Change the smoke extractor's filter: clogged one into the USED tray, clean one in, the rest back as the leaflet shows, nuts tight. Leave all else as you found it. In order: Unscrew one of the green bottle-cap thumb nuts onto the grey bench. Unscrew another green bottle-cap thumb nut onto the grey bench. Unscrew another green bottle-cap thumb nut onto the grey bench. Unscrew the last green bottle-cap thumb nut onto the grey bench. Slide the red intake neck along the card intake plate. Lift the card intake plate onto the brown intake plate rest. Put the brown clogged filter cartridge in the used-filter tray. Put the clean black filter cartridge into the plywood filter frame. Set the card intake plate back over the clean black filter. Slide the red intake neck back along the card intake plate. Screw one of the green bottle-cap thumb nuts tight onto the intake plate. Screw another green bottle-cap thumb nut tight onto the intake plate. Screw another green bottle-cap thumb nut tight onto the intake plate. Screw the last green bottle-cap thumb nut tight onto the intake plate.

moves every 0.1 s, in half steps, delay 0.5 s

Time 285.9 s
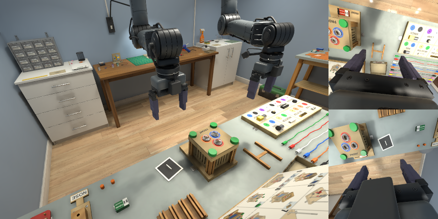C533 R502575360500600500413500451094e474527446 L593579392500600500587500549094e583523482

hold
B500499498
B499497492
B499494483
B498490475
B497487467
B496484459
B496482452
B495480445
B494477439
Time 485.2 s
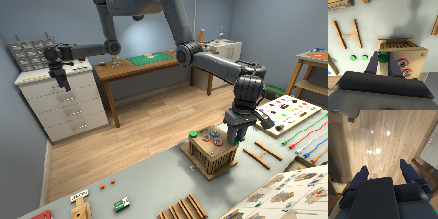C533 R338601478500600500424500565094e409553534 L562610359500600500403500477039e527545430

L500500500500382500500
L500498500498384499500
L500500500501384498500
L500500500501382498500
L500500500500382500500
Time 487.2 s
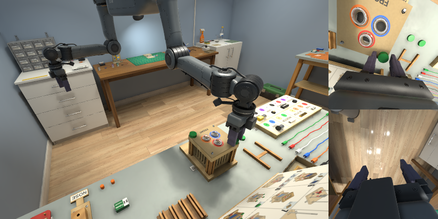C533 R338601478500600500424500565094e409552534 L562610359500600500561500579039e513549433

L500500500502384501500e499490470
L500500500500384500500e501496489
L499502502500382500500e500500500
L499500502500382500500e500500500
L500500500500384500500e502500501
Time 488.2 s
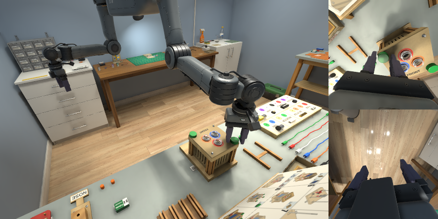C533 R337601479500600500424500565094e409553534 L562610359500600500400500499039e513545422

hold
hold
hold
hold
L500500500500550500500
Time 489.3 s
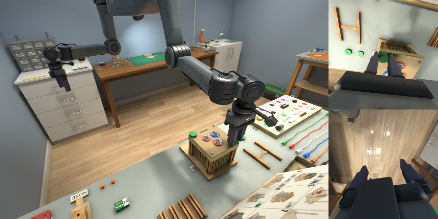C533 R338601479500600500424500565094e409553534 L562610359500600500404500473028e513546424

L500500500500618500500
L502500501500618500500
L502500501500620500500
L500500500500618500500
L500500500500618500500
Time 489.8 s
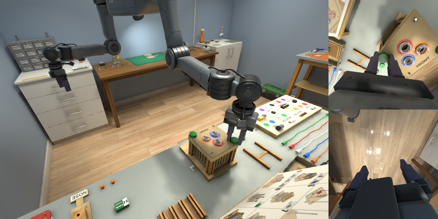C533 R338601479500600500424500565094e409553534 L562610359500600500433500574028e513549432

L500500500500618500500
L500500500500618500500
L500500500500618500500
L500500500500618500500
L500500500500616500500
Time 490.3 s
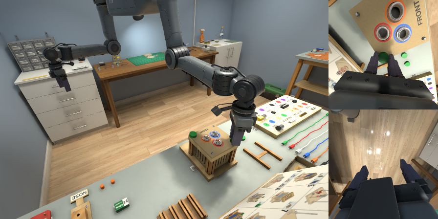C533 R338601479500600500424500565094e409553534 L562610359500600500538500593028e513549435

L500500500500616500500e520494487
L500500500500618500500
L500500500500618500500
L500500500500618500500
L500500500500616500500
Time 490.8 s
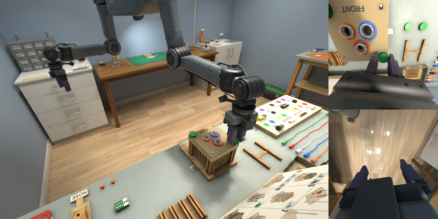C533 R338601479500600500424500565094e409553534 L562610359500600500600500506028e515549435

L500500500502616501500
L500500500502618501500e532486489
L500500500500618500500e515494496
L500500500500618500500e502500501
L500500500500618500500e500500500
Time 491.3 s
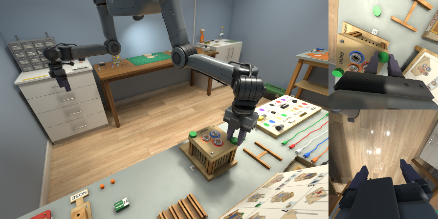C533 R338601478500600500424500565094e409553534 L562610359500600500549500413028e523547431

L500500500500620500500e502500501
L499500502500620500500e502500501
L499500502500614500510e502500501
L500500500500572500500
hold
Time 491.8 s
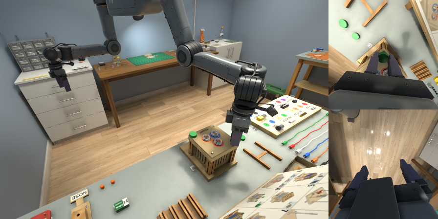C533 R337601478500600500424500565094e409553534 L562610359500600500445500417029e527545430

hold
L500500500500504500500
hold
hold
hold
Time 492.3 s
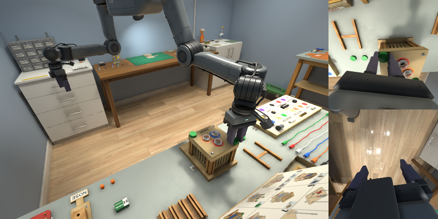C533 R338601479500600500424500565094e409553534 L562610359500600500403500476037e527545430

L500488500e478506496
L503476504500492500500e458510491
L506472519500452500500
L519474538500408500500
L526486552500390500500
L528496558500388500500
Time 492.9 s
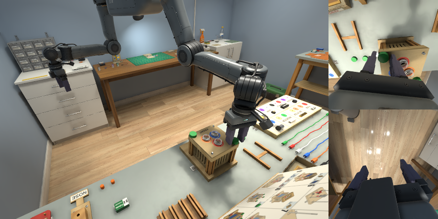C533 R338601479500600500424500565094e409553534 L562610359500600500402500478039e526545429

L529500559500386500500
L530506557503386499500
L527520553503388499500
L526532548501388498500
L519546538500388500500
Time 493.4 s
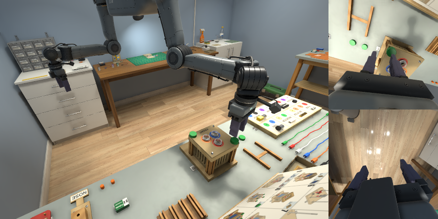C533 R337601478500600500424500565094e409553534 L566604368500600500438499421039e513549433

L515556529500388500500
L510560520501388498500
L506562514501388498500
L505564509500388500500
L503564504500388500500
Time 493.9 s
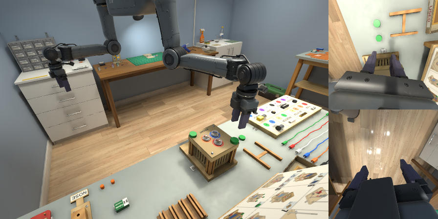C533 R338601479500600500424500565094e409553534 L574609382500600500540500409039e511551444

L502558501501386498500
L499550502501394498500
L499528502501436498500
L502508501500478500500
hold
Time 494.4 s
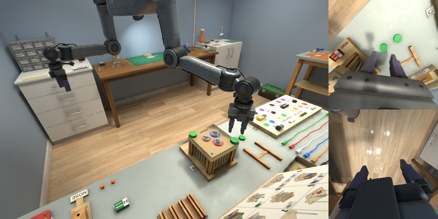C533 R337601479500600500424500565094e409553534 L576626387499600500600501492039e511552446

L500500500
L498502499
L498512499
L501522498
L501524498
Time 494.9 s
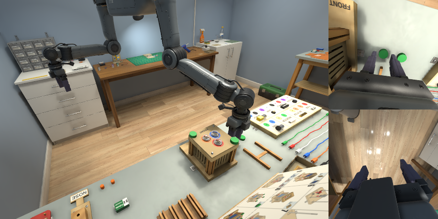C533 R338601479500600500424500565094e409553534 L576635387500600500586500552039e510551441

L501520498
L500514500
L500508500500500500480
hold
hold
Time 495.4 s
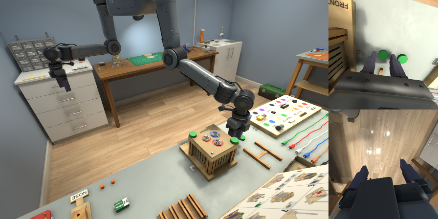C533 R337601479500600500424500565094e409553534 L576638387499600500586500551039e511551440

hold
hold
hold
hold
hold
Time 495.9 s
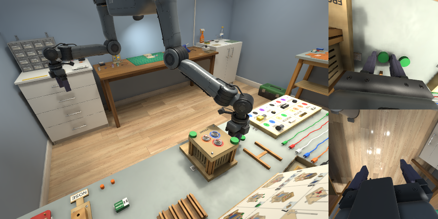C533 R337601479500600500424500565094e409553534 L576641387499600500586500551039e512550439

L500470500500468500500
L498434499501436498500e472502498
L495406496501426498500
L492390489500424500500
L485384481500424500500
L473390469501424503500
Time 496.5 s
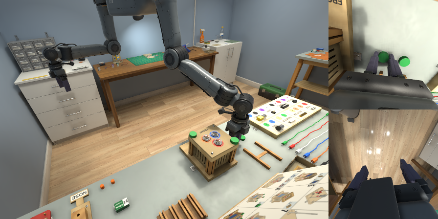C533 R338601479500600500424500565094e409553534 L576640387499600500584500554029e511551439

L449420444501424503500
L430454424499424502500
L418480413499424502500
L417494411500424500500
L421500411500424500500
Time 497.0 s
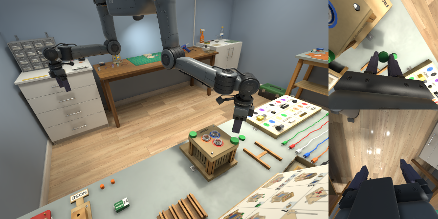C533 R338601479500600500424500565094e409553534 L574613384501600500529500596029e513551445

L424500414499424502500e477486433
L431502427499424502500e468488442
L442506441500424500500e464488449
L462514459500424500500e462488459
L478520476500430500500e462490468
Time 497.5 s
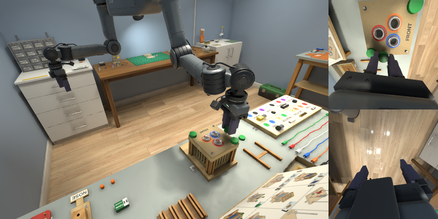C533 R338601479500600500424500565094e409553534 L554604363501600500459500591029e518548433

L489516490500456500500e475496483
hold
hold
hold
L501502503500496500500
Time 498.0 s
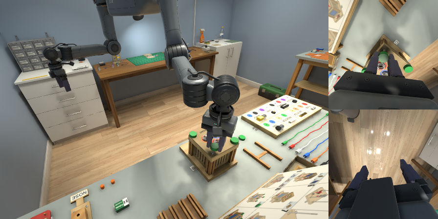C533 R337601478500600500424500565094e409552534 L539606346500600500409499541029e508545420

L503506504500490500500
L504506502500480500500
L500504500500468500500e495500497
L498504499500452500500e496500500
L499506502500440500500
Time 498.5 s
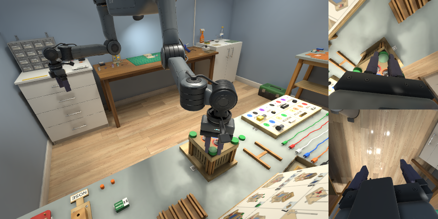C533 R337601479500600500424500565094e409553534 L538607346500600500404500529029e507545419

L500506500500434500500e490498493
L500504500501434498500e497500501
L502504501501456498500
hold
L501504503500496500500
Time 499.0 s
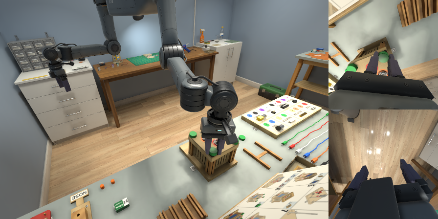C533 R337601479500600500424500565094e409553534 L538609346499600500400499498029e505544418

hold
L502504501500506500500
L502504501500548500500
L501504498500594500500
L501504498500616500500
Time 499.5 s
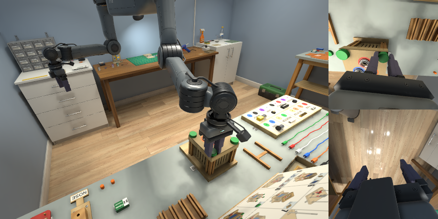C533 R337601478500600500424500565094e409552534 L538609346500600500408500462028e505544418

L501502498500620500500
L501502498500622500500
L501502498500622500500
L501502498500620500500
L501502498500620500500
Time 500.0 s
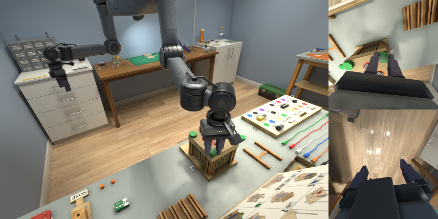C533 R338601479500600500424500565094e409552534 L538609346500600500401500517028e507546422

L501502498500622500500
L500502500500622500500
L500502500500622500500
L500502500500620500500
L500502500500620500500
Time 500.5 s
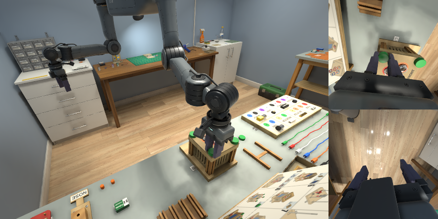C533 R338601479500600500424500565094e409552534 L538609346500600500472500596028e508548429

L500502500500622500500
L500502500500622500500
L500502500500620500500
L500502500500620500500
L500502500500620500500
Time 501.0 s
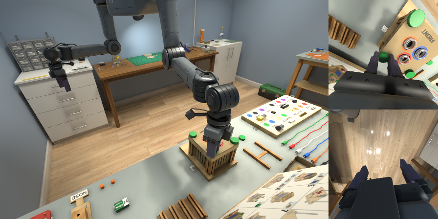C533 R338601478500600500424500565094e409552534 L538609346500600500574500567028e509549431

L500502500500620500500e522492482
L500502500500622500500
L500502500500622500500
L500502500500620500500
L501502498500620500500
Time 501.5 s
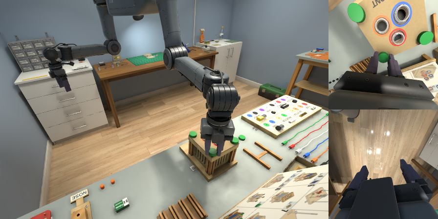C533 R338601478500600500424500565094e409552534 L538609346500600500593500463028e512548430

L502502501500620500500e535486483
L502502501500620500500e518494495
L502502501500622500500e507498499
L501502498500620500500e504500502
L501502498498618499500e501502503
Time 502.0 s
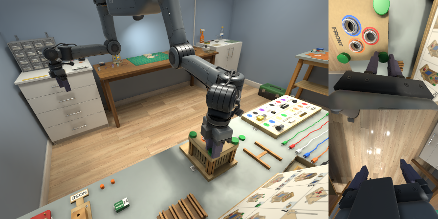C533 R338601479500600500424500565094e409553534 L538609346500600500507500400028e519545424

L501502498498620499500e505500503
L501502498500612500511e509498500
L501502498500570500500
hold
hold
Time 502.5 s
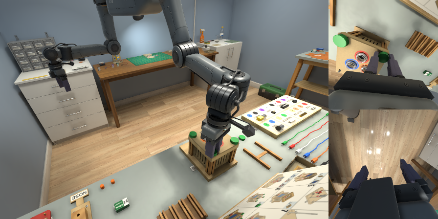C533 R337601479500600500424500565094e409553534 L538609346500600500413500450028e521544423

hold
hold
L500498500500492500500
L500498500498452499500
L500500500498406499500
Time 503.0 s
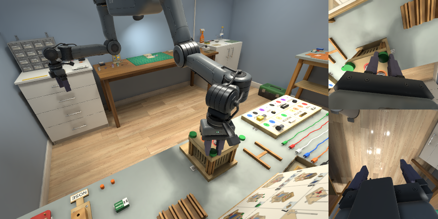C533 R337601479500600500424500565094e409553534 L538610346500600501400500501039e522543422

L499502502500386500500
L500500500500384500500
L500498500500384500500
L500500500500382500500
L498500499500382500500
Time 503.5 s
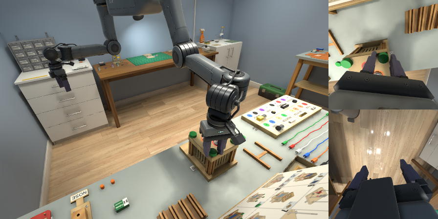C533 R338601478500600500424500565094e409553534 L538610345500600500406500465039e519545424

L500500500501384498500
L500500500501384498500
L500500500498384499500
L500500500498384499500
L500502500500382500500
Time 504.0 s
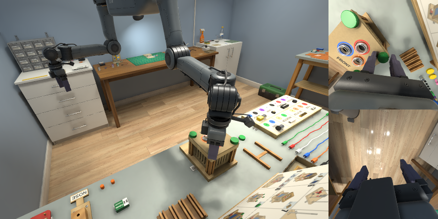C533 R337601479500600500424500565094e409553534 L538610346499600500491500400039e512548429

L500500500500382500500
L500498500500384500500
L502500501502384501500
L503500499500382500500
L501500498501382498500
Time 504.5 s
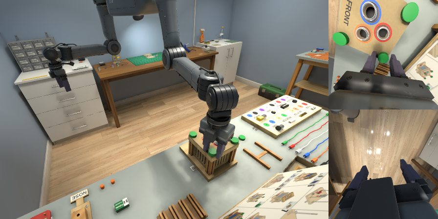C533 R337601479500600500424500565094e409553534 L538610346500600500585500448039e509549431

L498500499500384500500
L500500500500384500500e495492473
L500500500500384500500
L500500500500384500500
L502500501502382501500
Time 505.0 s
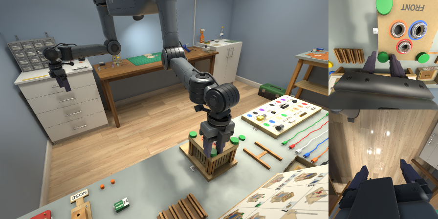C533 R338601479500600500424500565094e409553534 L538610346500600500584500554039e508548430

L500500500502382501500
L500498500500384500500e487486467
L500500500501384498500e494494486
L501502503503384499500e500496496
L501500503500384500500e501498498
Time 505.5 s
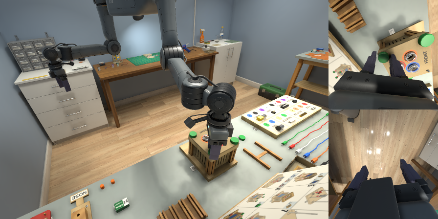C533 R337601479500600500424500565094e409553534 L538610346500600500489500599039e506546422

L501498498500382500500e501502503
L498500499500382500500e500502500
L500500500500392500480e498500499
L498500499500432500500
L500500500500476500500
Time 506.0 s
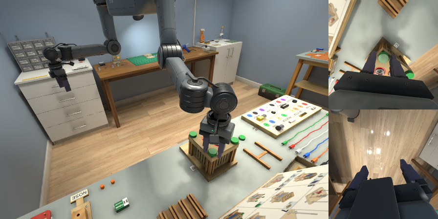C533 R338601479500600500424500565094e409553534 L538609346500600500406500534039e504544417

L500500500
hold
hold
hold
hold
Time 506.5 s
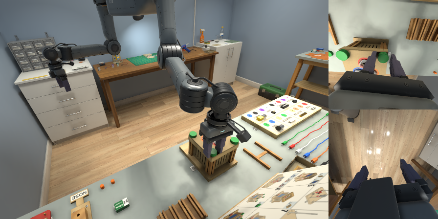C533 R337601478500600500424500565094e409553534 L538609345500600500408500461039e504543417

L500500500500550500500
L500500500500600500500
L502502501500616500500
L502502501500618500500
L502502501500618500500
L502502501500620500500
L502502501501620498500
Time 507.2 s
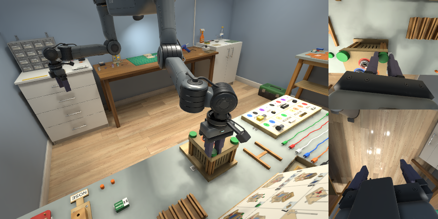C533 R337601479500600500424500565094e409553534 L538609345500600500401500485028e506545420

L502500501501618498500
L502500501500618500500
L503500499500618500500
L503502499500620500500
L503502499500620500500
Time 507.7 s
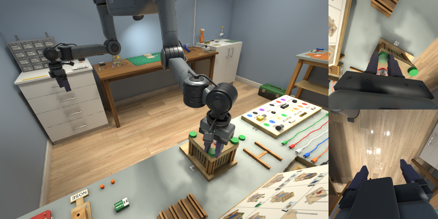C533 R337601479500600500424500565094e409553534 L538609346500600500443500582028e508548428

L503500499498618499500
L503500499498618499500
L501500498498620499500
L501500498500620500500
L501502498500618500500
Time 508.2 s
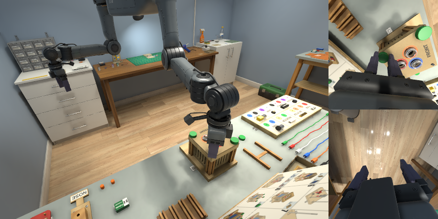C533 R337601479500600500424500565094e409553534 L538609346499600500549500587028e509549431

L501502498500618500500e521492484
L501500498500618500500
L501500498500618500500
L499500497500620500500
L499500497500620500500
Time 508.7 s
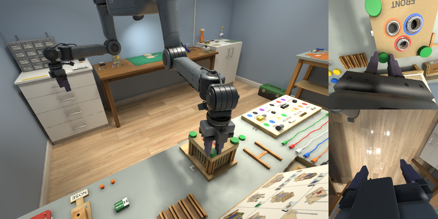C533 R338601479500600500424500565094e409553534 L538610346500600500600500494028e511548430

L499502497500618500500
L500502500500618500500e532486484
L500500500500618500500e517494493
L500500500500618500500e508498497
L500500500500618500500e502500501
